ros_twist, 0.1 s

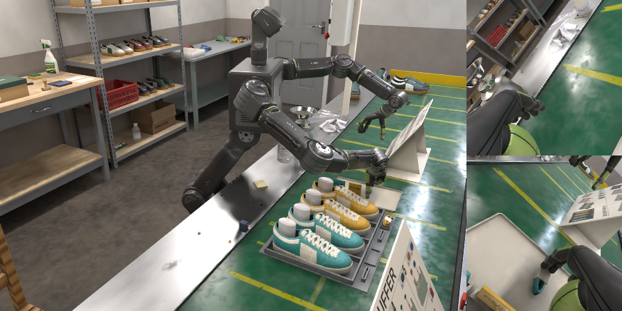R 504 -42 33, 1 3 -100, 13 99 3, 80, tips 15 0 125, 24 93 125, 6 96 125, -10 41 66, -21 39 60. L 517 307 143, -3 -2 -100, 76 -65 0, 94, tips 15 7 124, 21 -101 126, 4 -101 125, -13 -102 121, -28 -99 105. Base. Camera 356 -1493 837, -26 87 -43, 96 28 -1

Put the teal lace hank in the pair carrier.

right_twist: {linear: {x: 0.004, y: -0.001, z: 0.020}, angular: {x: 0.00, y: 0.00, z: 0.00}}
right_gripper: {position: 0.079}
right_thumb: {thumb_x: 0.000, thumb_y: 0.000, thumb_z: 0.000}
right_index: {index_x: 0.000, index_y: 0.000, index_z: 0.000}
right_middle: {middle_x: 0.000, middle_y: 0.000, middle_z: 0.000}
right_ring: {ring_x: 0.000, ring_y: 0.000, ring_z: 0.000}
right_little: {little_x: 0.000, little_y: 0.000, little_z: 0.000}
left_twist: {linear: {x: 0.000, y: 0.000, z: 0.000}, angular: {x: 0.00, y: 0.00, z: 0.00}}
left_gripper: {position: 0.094}
left_thumb: {thumb_x: 0.000, thumb_y: 0.000, thumb_z: 0.000}
left_index: {index_x: 0.000, index_y: 0.000, index_z: 0.000}
left_middle: {middle_x: 0.000, middle_y: 0.000, middle_z: 0.000}
left_ring: {ring_x: 0.000, ring_y: 0.000, ring_z: 0.000}
left_little: {little_x: 0.000, little_y: 0.000, little_z: 0.000}
cmd_vel: {linear: {x: 0.000, y: 0.000}, angular: {z: 0.00}}
